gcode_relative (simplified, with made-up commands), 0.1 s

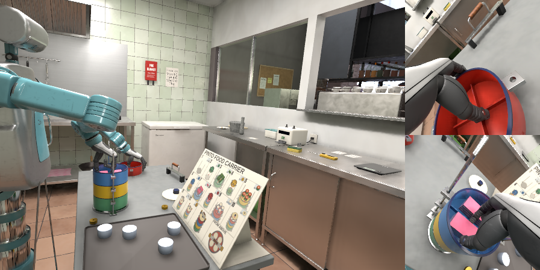R 352 -64 935, -14 0 -99, 99 0 -14, 20, tips 15 22 124, 15 71 125, 6 43 65. L 567 344 802, 5 0 -100, -100 1 -5, 65, tips 15 -6 125, 21 -85 125, 4 -88 125. Base. Camera 273 -1104 1279, 45 88 -16, 89 -45 6

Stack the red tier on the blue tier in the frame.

T1 G91 G1 X-0.1 Y0.1 Z8.9 A0.0 B0.0 C0.0 S20.8
T1 M100 (middle) 0.0 0.3 3.1
T2 G91 G1 X0.0 Y0.0 Z0.0 A0.0 B0.0 C0.0 S50.8
